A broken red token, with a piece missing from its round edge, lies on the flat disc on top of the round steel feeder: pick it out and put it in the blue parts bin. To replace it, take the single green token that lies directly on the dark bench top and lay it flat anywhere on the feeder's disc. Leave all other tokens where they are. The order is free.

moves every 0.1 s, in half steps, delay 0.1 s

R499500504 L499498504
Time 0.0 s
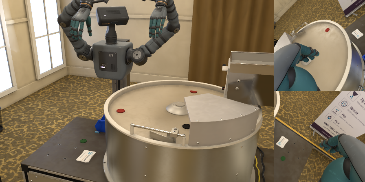C522 R435559584500600500468500405096t515488623i521606624m504606625r487607622l472604602e396547641 L523557590500600500532500595096t515512623i521394624m504394625r487393622l472396602e554558651

Lm500502500
L499500504i498500500m500519499r500511501l500502501
Li496500500m500544485r500542494l502524507
Li495500500m501554462r502563467l506554496
Lm502539457r503549448l507560467
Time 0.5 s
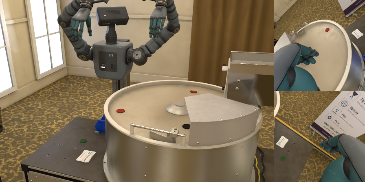C522 R435559584500600500468500405096t515488623i521606624m504606625r487607622l472604602e396547641 L523557590500600500532500595091t515512623i519395624m504418622r487412622l472404606e554558651

Li498500500m502516471l505536455
Lm501503489l501509467
Lm500501494r500500496l500499486
Li500501500m500500495r500499495l500499495
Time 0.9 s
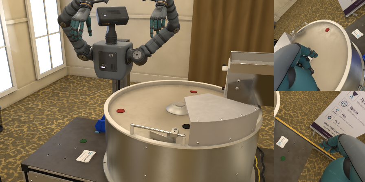C522 R435559584500600500468500405096t515488623i521606624m504606625r487607622l472604602e396547641 L523557591500600500532500595072t515512623i515395624m506456579r490461570l479462564e554558651

L504506500t500494502i500506502l500499497
L516518491t500489501i500511501
L533536483t500489501i500515498
L547550474500498500500t500490499i500511495
